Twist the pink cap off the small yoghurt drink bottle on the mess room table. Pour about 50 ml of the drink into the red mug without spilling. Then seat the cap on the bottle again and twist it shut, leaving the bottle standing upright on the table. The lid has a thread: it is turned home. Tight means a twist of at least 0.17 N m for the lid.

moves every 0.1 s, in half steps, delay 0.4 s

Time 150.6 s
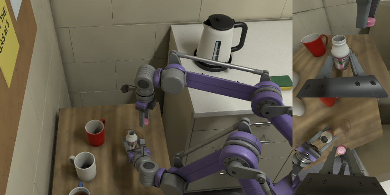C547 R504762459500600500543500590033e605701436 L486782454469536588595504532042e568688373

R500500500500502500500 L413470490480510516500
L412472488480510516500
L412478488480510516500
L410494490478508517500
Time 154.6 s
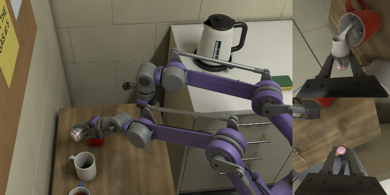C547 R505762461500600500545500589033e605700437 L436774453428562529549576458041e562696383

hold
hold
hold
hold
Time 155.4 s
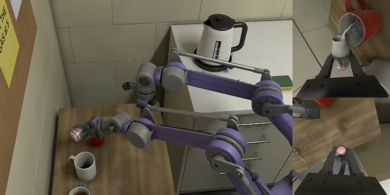C547 R505762461500600500545500589033e605700437 L436774453428562529549576458041e562696383

hold
L500500500502500499500
L501504502508500491500
L502508503516500482500
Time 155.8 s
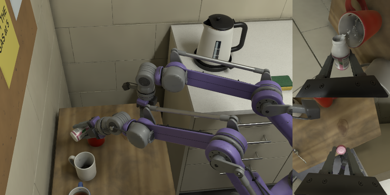C547 R505762461500600500545500589033e605700437 L436774453428562529549576458041e562696383

L504508505521500478500
L504506502521500478500
L504504502521500481500
L502504503519502482500
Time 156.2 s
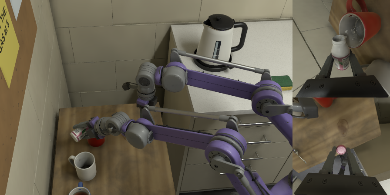C547 R505762461500600500545500589033e605700437 L436774453431565532553576462041e562697382

L500504500519502479500
L500504500519500479500
L500504500519500482500
L501504502516500485500
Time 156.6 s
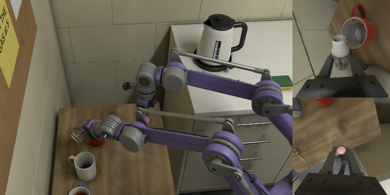C547 R505762461500600500545500589033e605700437 L437776454441569543564572473041e559697381

L500502500508500491500
hold
hold
hold
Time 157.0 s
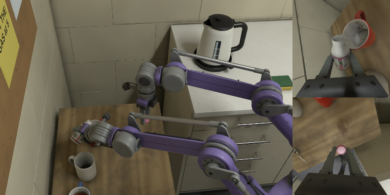C547 R505762461500600500545500589033e605700437 L437777454451570553574565483041e556699379

hold
hold
hold
hold
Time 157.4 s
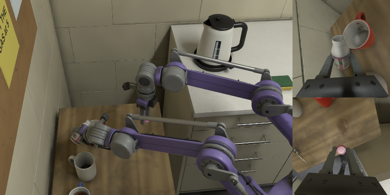C547 R505762461500600500545500589033e605700437 L437777454453570554576563484041e555700379

hold
L500498500493500508500
L500496500486500514500
L500496500481500518500
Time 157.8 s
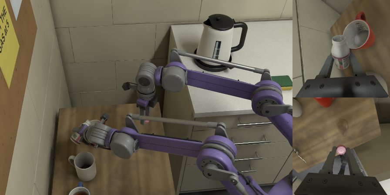C547 R505762461500600500545500589033e605700437 L437777454453570554576563484041e555700379

L499496498477500523500
L499494498476500524500
L499492498476498524500
L498492497476498524500
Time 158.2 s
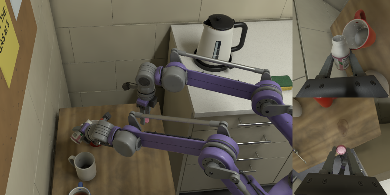C547 R505762461500600500545500589033e605700437 L437776454448570549571567480041e557699379

L496492495477500523500
L496492495482500519500
L498494497486500514500
L500496500
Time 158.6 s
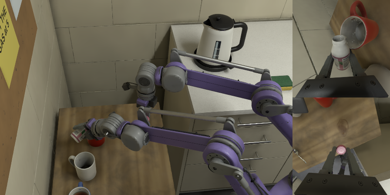C547 R505762461500600500545500589033e605700437 L436775454435567537558574467041e560697381

L500498500497500502500
hold
hold
hold
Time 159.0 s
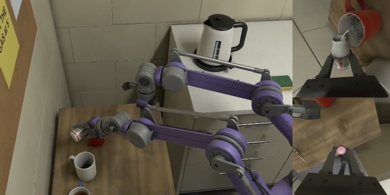C547 R505762461500600500545500589033e605700437 L436774453427562529548576457041e562696383

L500502500502500499500
L501504502510500490500
L501508502519500482500
L502508503521500478500
